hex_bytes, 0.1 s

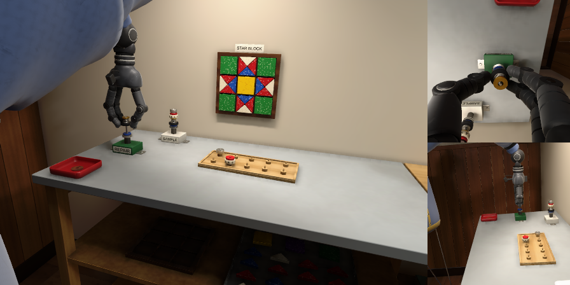R -275 228 902, -3 100 0, -94 -3 35, 26, tips 0 -25 176, 15 23 178, -15 23 178. Camera 331, 1 31 95, 100 -3 0

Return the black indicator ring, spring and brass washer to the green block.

7FE801854800800800ECD800800800800800800800800800
